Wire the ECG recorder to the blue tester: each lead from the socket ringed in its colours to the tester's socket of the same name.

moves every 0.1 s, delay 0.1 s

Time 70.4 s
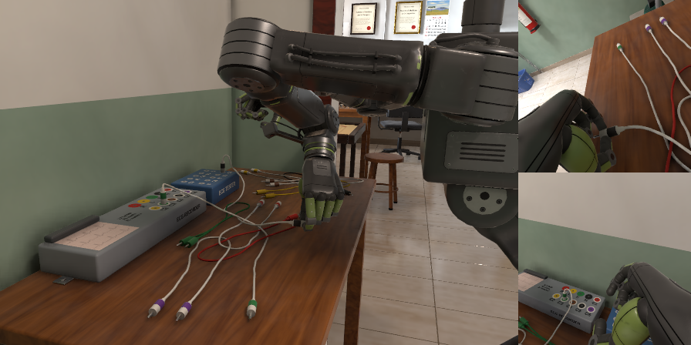C513 R498529503456577453410463524022t517521606i517573608m506543574r490541566l478539560e587519579 L524570447485599500489499599001t518465606i519443607m507455563r490458556l478459551e499492415

L492487512502470508500
L493488512502470507500
L492488511502469507500
L492487511502469508500e501492498
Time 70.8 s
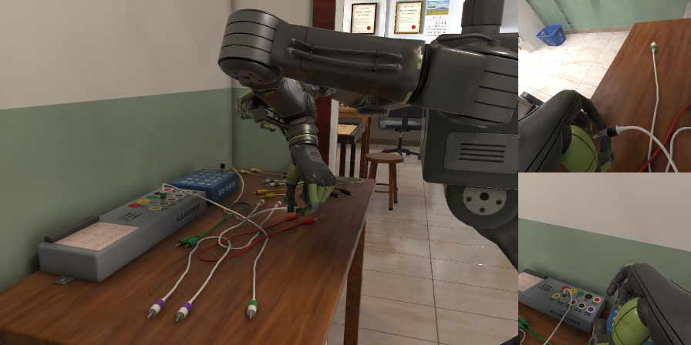C513 R498529503456577453410463524022t517521606i517573608m506543574r490541566l478539560e587519579 L520565452476597493447493585001t518465606i519443607m507455563r490458556l478459551e500490415

L492487511502470508500e501491497
L492488512502470507500e501493497
L491490512501469507500e501495499
L491492512499469507500e501496502
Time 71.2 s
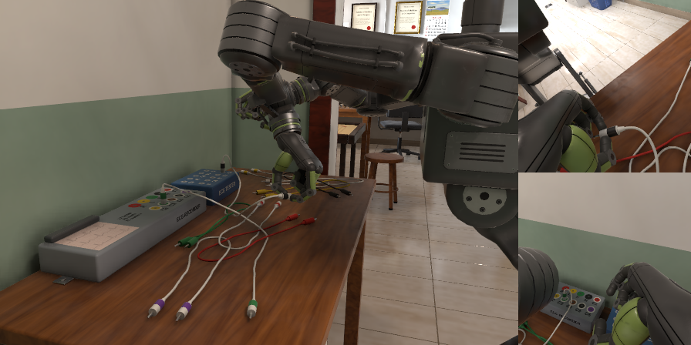C513 R498529503456577453410463524022t517521606i517573608m506543574r490541566l478539560e587519579 L516560457470594483416483552001t518465606i519443607m507455563r490458556l478459551e500487414

L491494512496470505500e501499505
L490496512495470504500e501501508
L490498512494470504500e501503509
L490498512493470504500e501503509
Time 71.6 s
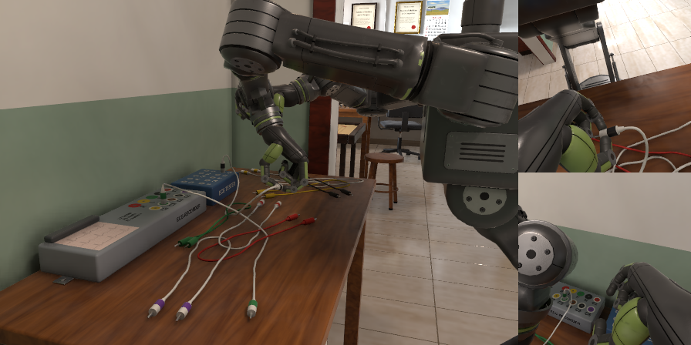C513 R498529503456577453410463524022t517521606i517573608m506543574r490541566l478539560e587519579 L512557463475590465403477511001t518465606i519443607m507455563r490458556l478459551e501486416

L490499512493470503500e501504509
L489499512493470503500e500508505
L489499511494470503500e498513502
L489499511494470503500
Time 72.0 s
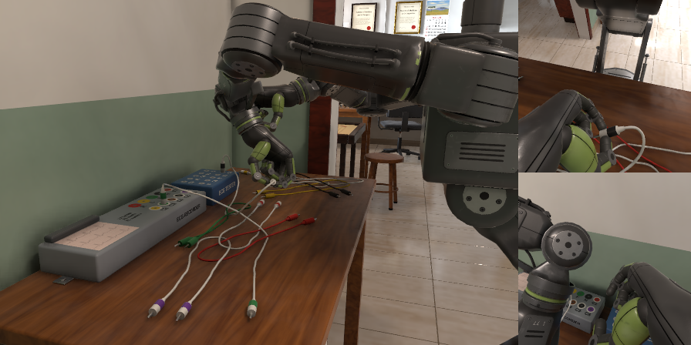C513 R498529503456577453410463524022t517521606i517573608m506543574r490541566l478539560e587519579 L508557468491584447409472470001t518465606i519443607m507455563r490458556l478459551e501488419

L489499510493470503500
L490498511493470504500e499507500
L490498510493471503500e498510500
L489498509494472501500e499506499
